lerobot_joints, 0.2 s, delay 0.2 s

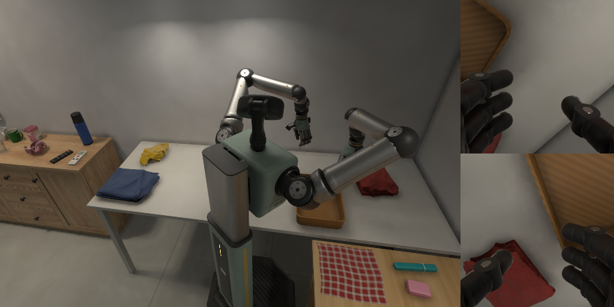R joints 135 33 -120 113 -71 28 52, 500 -172 260, 8 0 -100, -42 91 -3, 45, tips 0 -32 145, 23 30 146, 0 31 147, -23 31 147. L joints 134 32 -117 113 -72 28 63, 502 149 267, 9 -1 -100, 26 97 2, 45, tips 0 32 145, 23 -30 147, 0 -31 147, -23 -30 146. Torso joints 675. Base. Camera -515 -684 1108, 44 68 -58, 81 -58 -7
{"right_j1.pos": 134.7, "right_j2.pos": 32.5, "right_j3.pos": -119.6, "right_j4.pos": 113.2, "right_j5.pos": -71.4, "right_j6.pos": 27.6, "right_j7.pos": 51.5, "right_grip.pos": 36, "right_thumb_x.pos": 0.0, "right_thumb_y.pos": -32.2, "right_thumb_z.pos": 144.9, "right_index_x.pos": 23.0, "right_index_y.pos": 30.4, "right_index_z.pos": 146.4, "right_middle_x.pos": 0.0, "right_middle_y.pos": 30.6, "right_middle_z.pos": 146.6, "right_ring_x.pos": -23.0, "right_ring_y.pos": 30.7, "right_ring_z.pos": 146.9, "left_j1.pos": 133.7, "left_j2.pos": 31.8, "left_j3.pos": -117.2, "left_j4.pos": 112.5, "left_j5.pos": -71.9, "left_j6.pos": 27.6, "left_j7.pos": 62.7, "left_grip.pos": 36, "left_thumb_x.pos": 0.0, "left_thumb_y.pos": 31.9, "left_thumb_z.pos": 145.1, "left_index_x.pos": 23.0, "left_index_y.pos": -30.4, "left_index_z.pos": 146.6, "left_middle_x.pos": 0.0, "left_middle_y.pos": -30.9, "left_middle_z.pos": 147.1, "left_ring_x.pos": -23.0, "left_ring_y.pos": -30.4, "left_ring_z.pos": 146.4, "t1.pos": 675.1, "forward.pos": 0.0, "left.pos": 0.0, "turn_left.pos": 0.0}

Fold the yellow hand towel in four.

{"right_j1.pos": 134.8, "right_j2.pos": 32.6, "right_j3.pos": -119.5, "right_j4.pos": 113.4, "right_j5.pos": -71.4, "right_j6.pos": 27.6, "right_j7.pos": 51.7, "right_grip.pos": 36, "right_thumb_x.pos": 0.0, "right_thumb_y.pos": -32.4, "right_thumb_z.pos": 144.8, "right_index_x.pos": 23.0, "right_index_y.pos": 30.5, "right_index_z.pos": 146.3, "right_middle_x.pos": 0.0, "right_middle_y.pos": 30.7, "right_middle_z.pos": 146.6, "right_ring_x.pos": -23.0, "right_ring_y.pos": 30.8, "right_ring_z.pos": 146.8, "left_j1.pos": 133.7, "left_j2.pos": 31.8, "left_j3.pos": -117.1, "left_j4.pos": 112.6, "left_j5.pos": -71.9, "left_j6.pos": 27.6, "left_j7.pos": 62.9, "left_grip.pos": 36, "left_thumb_x.pos": 0.0, "left_thumb_y.pos": 32.1, "left_thumb_z.pos": 145.1, "left_index_x.pos": 23.0, "left_index_y.pos": -30.5, "left_index_z.pos": 146.6, "left_middle_x.pos": 0.0, "left_middle_y.pos": -31.0, "left_middle_z.pos": 147.0, "left_ring_x.pos": -23.0, "left_ring_y.pos": -30.5, "left_ring_z.pos": 146.3, "t1.pos": 675.1, "forward.pos": -34.4, "left.pos": 71.8, "turn_left.pos": 8.1}
